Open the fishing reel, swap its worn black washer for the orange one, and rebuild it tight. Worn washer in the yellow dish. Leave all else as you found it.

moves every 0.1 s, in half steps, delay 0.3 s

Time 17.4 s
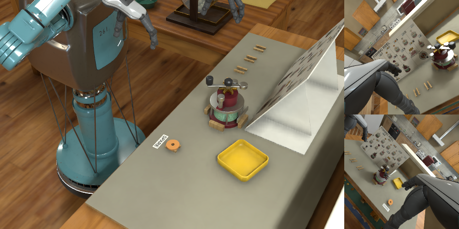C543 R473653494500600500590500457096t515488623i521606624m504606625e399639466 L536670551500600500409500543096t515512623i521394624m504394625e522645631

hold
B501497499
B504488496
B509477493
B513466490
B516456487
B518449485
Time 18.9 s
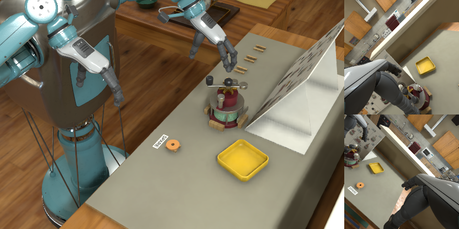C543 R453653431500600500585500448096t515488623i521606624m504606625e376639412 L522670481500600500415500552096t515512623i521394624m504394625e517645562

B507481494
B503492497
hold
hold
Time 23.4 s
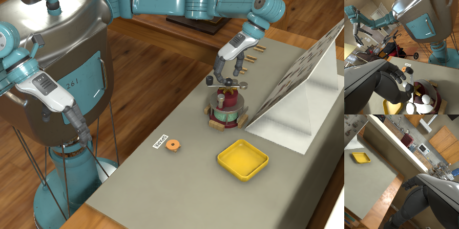C543 R442653408500600500584500445096t515488623i521606624m504606625e363643397 L538689494500600500586500551030t515476624i524431625m506431625e519664554

Lt500496500i500506500m500505500
Lt500501500i500501500m500505500
Lt500497499i499503499m500501499
L500500500500490500500t501488497i499506498m500503498
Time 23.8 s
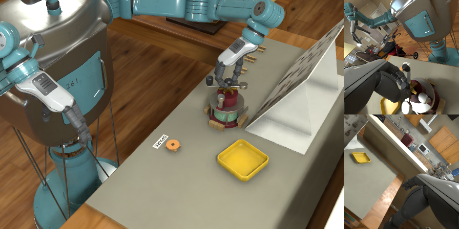C543 R442653408500600500584500445096t515488623i521606624m504606625e363643397 L538692494500600500586500551020t515472625i524437626m506437625e520665555

L500502500500480500500t501484495i499508497m500505497
L500500500500468500500t501485496
L500500500500454500500i498508498m500506498e507508551
L500500500500428500500t503486496
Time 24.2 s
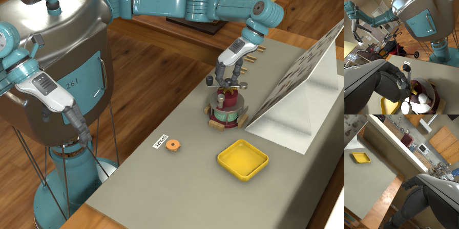C543 R442653408500600500584500445096t515488623i521606624m504606625e363643397 L538692494501600500582500557018t515471624i524438625m506438625e520666557

L500500500500406500500t505484496i498508498m499507498
L500500500498394502500t505483495i498509497m499507497
L500500500498392502500t505481494i498510497m499508497
L498500500500392502500t504480494
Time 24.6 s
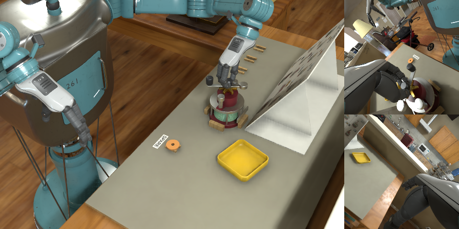C543 R442653408500600500584500445096t515488623i521606624m504606625e363643397 L538692494501600501545499589017t513471624i524438626m506438625e521669571

L498500500500392500500
L498500500500392500500
L498500498498392500500e504478484
L498500498500392500500
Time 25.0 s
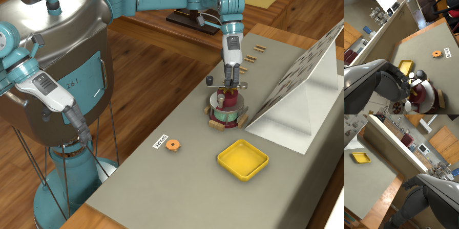C543 R442653408500600500584500445096t515488623i521606624m504606625e363643397 L538692494500600501469499595017t514470624i524438626m505439625e520668583

L498500498500392500500
L498500498500390500500e505480418
L499500496502390500500e499456415
L497502496502392500500e489426410
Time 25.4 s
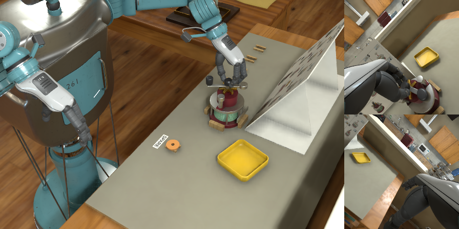C543 R442653408500600500584500445096t515488623i521606624m504606625e364643397 L538692494500600500411500545017t514470624i524438626m505439625e521665576

L499500496502392500500e481418415
L498500498502390500500e471420414
L498500498502390500500e461424408
L500500498502390500500t505481494i498511496e455434409
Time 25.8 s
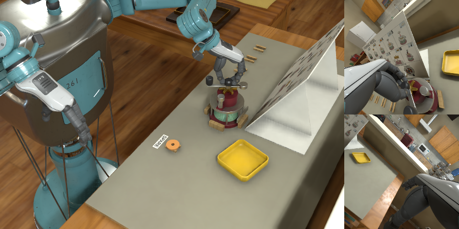C543 R442653408500600500584500445096t515488623i521606624m504606625e364643397 L538692494500600499405499469017t514470624i524438626m505438625e519652559

Re498498502 L500500498502390502500e451452413
L500502498502392502500e447470412
Re500498502 L500500498502398500500e448484417
L501498496500434500500
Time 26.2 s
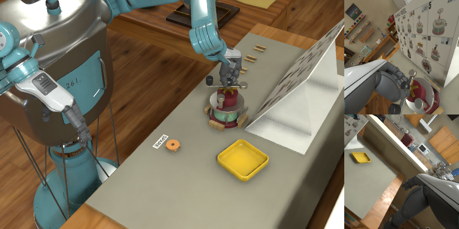C543 R441653408500600500584500445096t515488623i521606624m504606625e363643398 L538692494500600500456500410016t514470624i524438626m505439625e511639541

hold
L500500498498496500500
hold
hold
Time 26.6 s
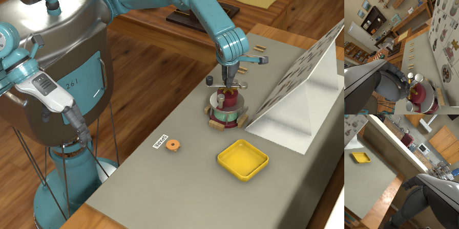C543 R441653408500600500584500445096t515488623i521606624m504606625e363643398 L538692494500600500503500400016t515470624i524438626m505438625e504637530

L500500498500502502500t504486496i498509497m500506497
L500500500500512502500t501495499i499503499m500502499e496486501
L500500500500550500500t500501500i500499500m500499500
L500498498500588500500t500501500i500499500
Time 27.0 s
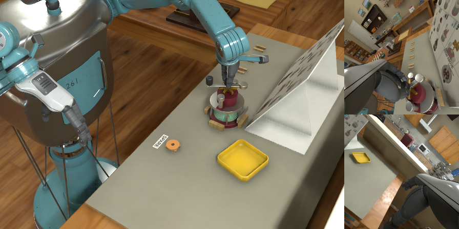C543 R441653408500600500584500445096t515488623i521606624m504606625e363643398 L538692494500600500503500400017t515470624i524438626m505439625e504637530

L500500498500610502500t500502500i500498500m500498500
L500500500500614502500t500502500i500498500m500497500e506450577
L498498500500614500500t500504500i500495500m500495500
L496498499500612500500m501495500
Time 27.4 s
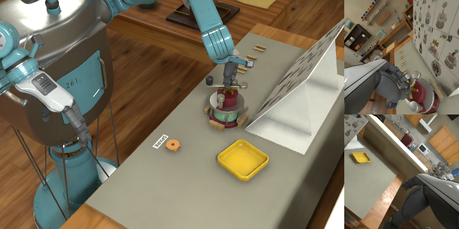C543 R441653408500600500584500445096t515488623i521606624m504606625e363642398 L538692494500600500451500413021t515472624i524436626m505436625e505628540

L498500502500612500500t500502500i500498500m501497500
L500500502500614500500e518504607
L500500502500614502500
L498500502500612502500
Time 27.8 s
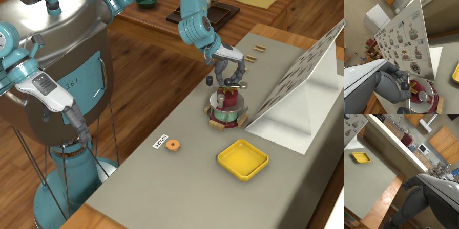C543 R441653408500600500584500445096t515488623i521606624m504606625e363643398 L538691494500600500402500478029t515475624i524431626m506431625e508623559

L500502502500606500500e515542589
L502502500500600500500
L502500500500596502500
L504500501500592502500e522568533
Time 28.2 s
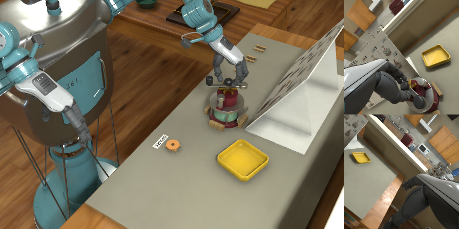C543 R442653408500600500584500445096t515488623i521606624m504606625e363643398 L538691494500600501418500557029t515475624i524432626m506431625e511629580

L504502501500590502500
L504504502500590502500
L502502500500592502500
L500500500500598500500
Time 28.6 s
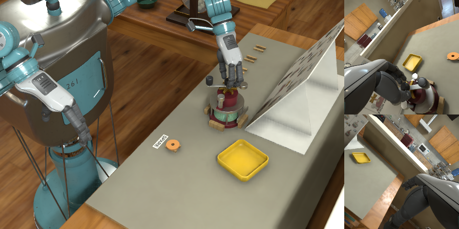C543 R442653408500600500584500445096t515488623i521606624m504606625e363643398 L538691494500600501472499596029t515475624i524432626m506431625e515642587

L500502500500606500500
L500502498500612500500e513524397
L500502498500616500500
L500500498500616498500
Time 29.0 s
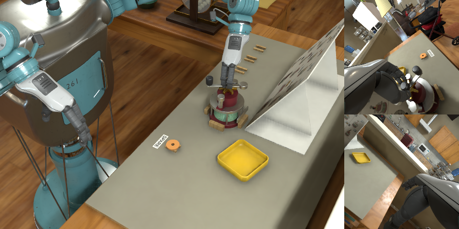C543 R442653408500600500584500445096t515488623i521606624m504606625e363643398 L538691494500600500541499591029t515475624i524432626m506431625e519651577

L500502500502614498500
L498502500504582499500
L498500500504536499500
hold
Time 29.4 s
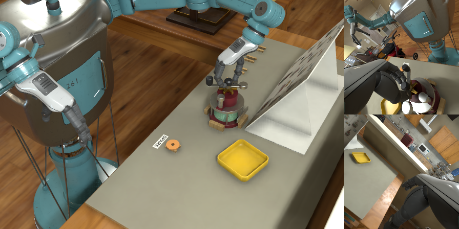C543 R442653408500600500584500445096t515488623i521606624m504606625e363643398 L539692494500600498595501530029t515475624i524432626m506431625e518654550

L502498502
hold
hold
L500500500500500500500
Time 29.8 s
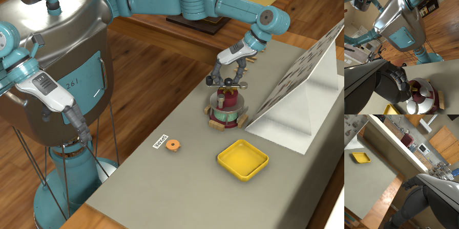C543 R442653408500600500584500445096t515488623i521606624m504606625e363643398 L538692494500600500599500515029t515475624i524432626m506431625e515653543

hold
Lt501498500i500503500m500501500
Lt501494500i500506500m500505500
Li500506499
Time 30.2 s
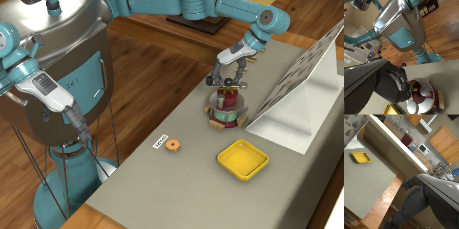C543 R442653408500600500584500445096t515488623i521606624m504606625e363643398 L538691494500600500599500515029t515475624i524432626m506431625e515653543

Lt500495500i500507499m500505500
L500500500500498500500t500501500i500501500m500505500
L500500500500494500500m500505500e503492508
L500500500500490500500t500494498i499503499m500501499
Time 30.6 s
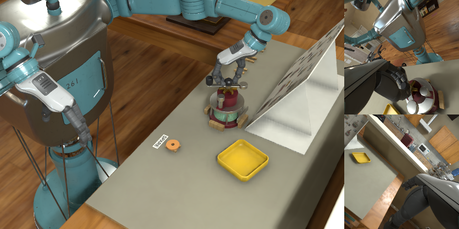C543 R442653408500600500584500445096t515488623i521606624m504606625e363643398 L538691494500600500599500515020t515471625i524437626m506436625e515653543

L502500500500460500500t501486496i499507498m500503498
L502502500500420500500t501481495i499509497m500506497
L500500502500394500500t501485496i499508498m500506498e522496638
L500498502498386500500t502484495i498509497m500507497
